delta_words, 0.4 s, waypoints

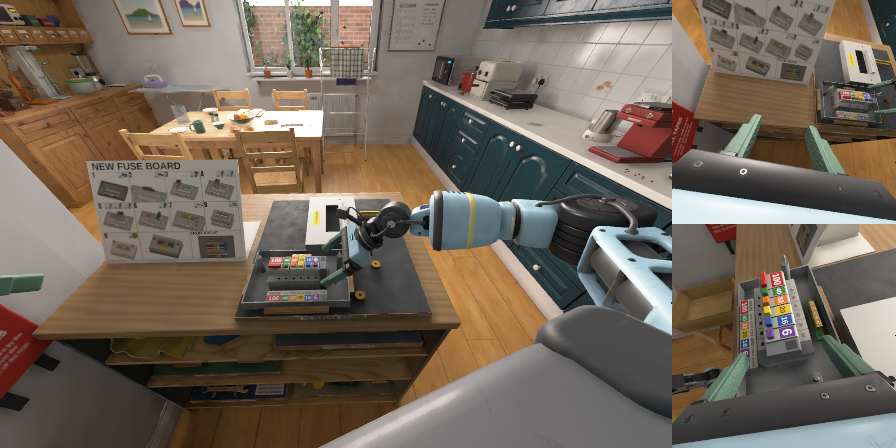R -23 448 376, -72 69 -1, -2 -1 100, 103. L -415 232 167, 6 74 67, 100 0 -9, 62. Base. Head -20 40. Camera 533, 0 64 77, 100 0 0

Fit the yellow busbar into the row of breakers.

R left 1 up 4 tipaway 0 open 4 L right 0 B500500500 E501500
